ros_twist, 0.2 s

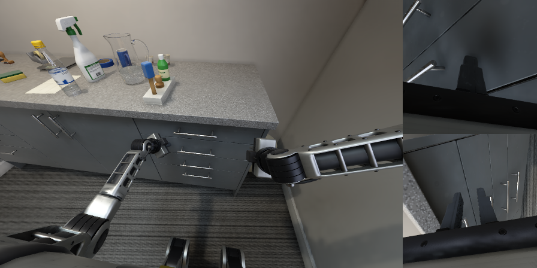R 437 -136 226, 69 4 -72, -72 -3 -69, 24. L 555 252 64, 67 -18 -72, 64 62 45, 0. Base. Head 8 46. Camera 120 11 630, 69 10 -72, 14 -99 0

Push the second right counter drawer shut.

right_twist: {linear: {x: 0.000, y: 0.000, z: 0.000}, angular: {x: 0.00, y: 0.00, z: 0.00}}
right_gripper: {position: 0.024}
left_twist: {linear: {x: 0.014, y: 0.001, z: -0.001}, angular: {x: 0.00, y: 0.00, z: 0.00}}
left_gripper: {position: 0.000}
cmd_vel: {linear: {x: 0.000, y: 0.000}, angular: {z: 0.00}}
head: {pan: 0.00, tilt: 0.00}
